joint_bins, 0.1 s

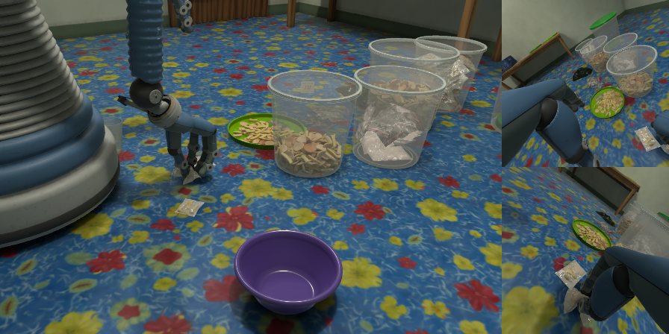R joints 48 -3 -2 53 -7 42 -2, 466 -211 42, 0 0 -100, 98 21 0, 3, tips 26 54 198, 37 82 200, 7 83 200, -22 81 194. L joints 86 3 37 108 27 68 -39, 503 17 405, 0 0 -100, -100 0 0, 154, tips 26 17 196, 37 -167 198, 7 -168 200, -22 -169 194. Torso joints 67. Camera -35 -1237 679, 50 71 -49, 82 -57 1

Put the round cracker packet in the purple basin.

134 128 128 138 128 132 128 0 128 128 128 128 128 128 128 128 128 128 128 128 128 128 128 128 128 128 128 255 128 128 128 128 128 128 128 128 128 128 128 128 128
